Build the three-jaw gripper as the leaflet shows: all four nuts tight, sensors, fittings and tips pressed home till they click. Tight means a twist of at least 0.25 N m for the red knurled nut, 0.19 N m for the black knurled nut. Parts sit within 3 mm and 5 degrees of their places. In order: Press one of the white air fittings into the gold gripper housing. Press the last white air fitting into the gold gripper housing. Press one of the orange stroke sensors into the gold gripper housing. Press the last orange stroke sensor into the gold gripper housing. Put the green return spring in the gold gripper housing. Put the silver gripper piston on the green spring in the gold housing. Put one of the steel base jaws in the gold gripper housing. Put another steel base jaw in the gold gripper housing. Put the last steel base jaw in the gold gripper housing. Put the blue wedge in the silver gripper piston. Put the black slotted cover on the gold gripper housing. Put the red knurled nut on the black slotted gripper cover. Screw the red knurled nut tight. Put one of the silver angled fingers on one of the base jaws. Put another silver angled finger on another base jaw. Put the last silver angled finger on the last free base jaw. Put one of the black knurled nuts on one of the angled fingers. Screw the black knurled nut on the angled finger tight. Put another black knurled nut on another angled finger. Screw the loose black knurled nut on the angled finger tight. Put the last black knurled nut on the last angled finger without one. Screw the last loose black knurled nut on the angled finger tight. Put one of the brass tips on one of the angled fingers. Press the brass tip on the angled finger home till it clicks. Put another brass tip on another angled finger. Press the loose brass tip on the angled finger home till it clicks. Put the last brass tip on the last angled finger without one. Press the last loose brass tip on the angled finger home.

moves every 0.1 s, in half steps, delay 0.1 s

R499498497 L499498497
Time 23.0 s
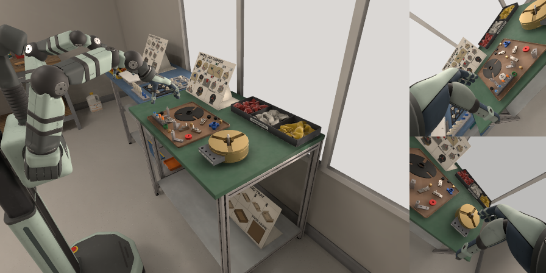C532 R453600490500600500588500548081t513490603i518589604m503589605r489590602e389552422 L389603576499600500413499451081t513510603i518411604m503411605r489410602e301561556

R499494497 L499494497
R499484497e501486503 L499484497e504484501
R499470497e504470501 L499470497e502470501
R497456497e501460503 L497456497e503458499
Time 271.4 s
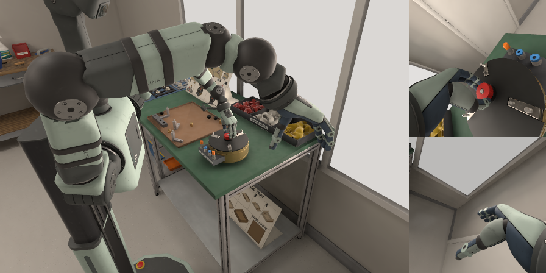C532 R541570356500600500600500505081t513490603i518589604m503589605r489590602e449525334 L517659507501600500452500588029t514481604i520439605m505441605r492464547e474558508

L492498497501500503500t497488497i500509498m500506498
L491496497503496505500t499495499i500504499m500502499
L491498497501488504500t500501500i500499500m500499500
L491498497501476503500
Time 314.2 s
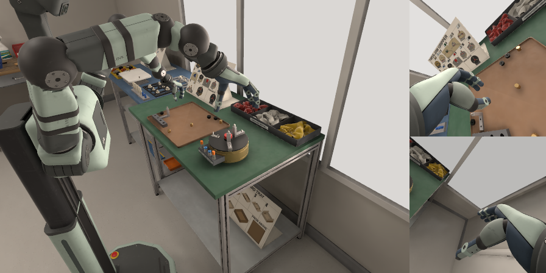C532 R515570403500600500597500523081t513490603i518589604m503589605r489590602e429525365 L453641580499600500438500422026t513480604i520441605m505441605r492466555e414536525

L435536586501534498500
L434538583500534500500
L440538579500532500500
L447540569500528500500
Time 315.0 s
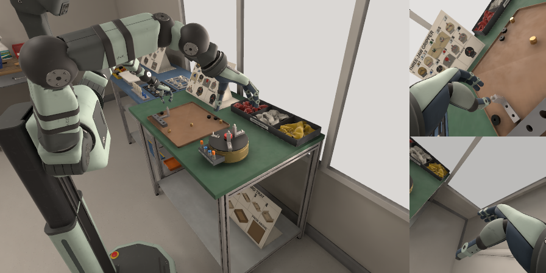C532 R515570403500600500597500523081t513490603i518589604m503589605r489590602e429525365 L431659610499600500412499452026t513480604i520441605m505441605r492466555e395559555

L498520499
hold
hold
L499498497
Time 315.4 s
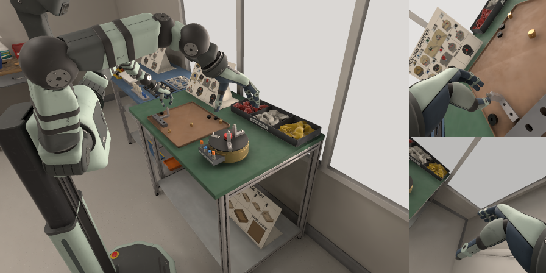C532 R515570403500600500597500523081t513490603i518589604m503589605r489590602e429525365 L431664610499600500412500453026t513480604i520441605m505441605r492466555e394563557

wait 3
L499496496
L500496494
hold
hold
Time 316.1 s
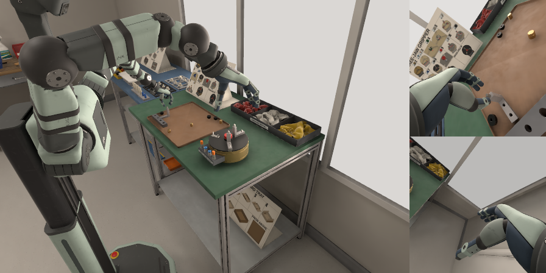C532 R515570403500600500597500523081t513490603i518589604m503589605r489590602e429525365 L431663610499600500412500453026t513480604i520441605m505441605r492466555e394563557

hold
L496502499
L496510499
L496520499
L496526499499500502500
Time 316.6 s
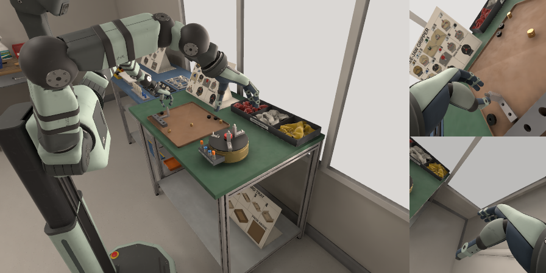C532 R515570403500600500597500523081t513490603i518589604m503589605r489590602e429525365 L431665610499600500412500453026t513480604i520441605m505441605r492466555e394564557

L496530499
L498528499
L499522497
L497514497
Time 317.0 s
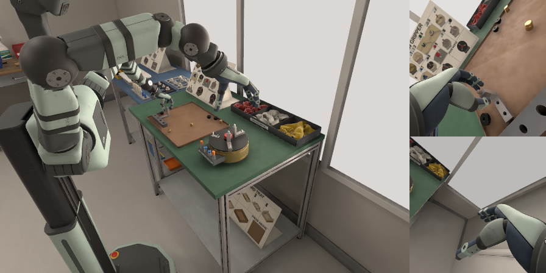C532 R515570403500600500597500523081t513490603i518589604m503589605r489590602e429525365 L430672610498600500412498453026t513480604i520441605m505441605r492466555e394569559

L497506497
hold
hold
L501498498501502498500
L501498496
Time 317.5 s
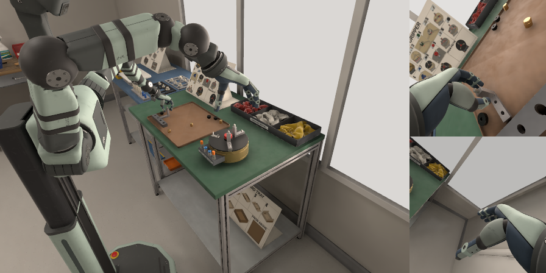C532 R515570403500600500597500523081t513490603i518589604m503589605r489590602e429525365 L431673610499600500412499453026t513480604i520441605m505441605r492466555e394571560

L499498496499502497500
L499498497
L499498497500500500500
hold
